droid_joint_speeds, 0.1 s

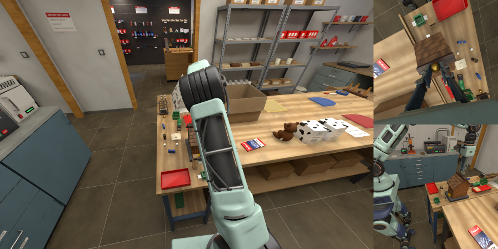R joints -18 42 -33 68 22 76 171, 626 -5 280, 0 1 -100, 7 100 1, 26. Torso joints 450. Base. Camera 6 126 738, 78 -8 -62, -10 -100 0

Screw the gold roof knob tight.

[-0.02, 0.00, -0.01, 0.00, -0.01, -0.01, 0.04, 1.00, 0.000, 0.000, 0.000, 0.00]
